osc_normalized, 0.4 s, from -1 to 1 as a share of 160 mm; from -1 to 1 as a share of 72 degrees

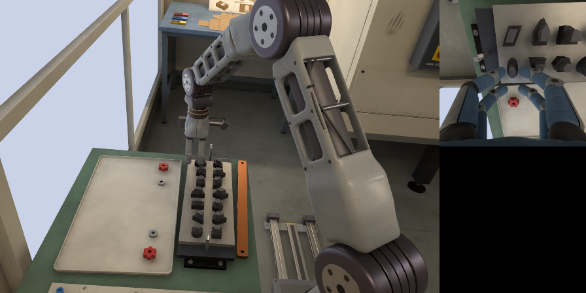R 579 -528 885, 0 0 -100, 2 100 0, 21, tips 18 -19 147, 18 18 147, -18 17 147, -18 -17 146. Base. Camera 576 342 1518, -7 -83 -56, -100 1 10

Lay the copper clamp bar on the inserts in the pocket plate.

[0.000, 0.001, 0.191, 0.000, 0.000, 0.000, 0.67, 0.000, 0.000, 0.000, 0.000, 0.000, 0.000, 0.000, 0.000, 0.000, 0.000, 0.000, 0.000, 0.000, 0.000, 0.000]
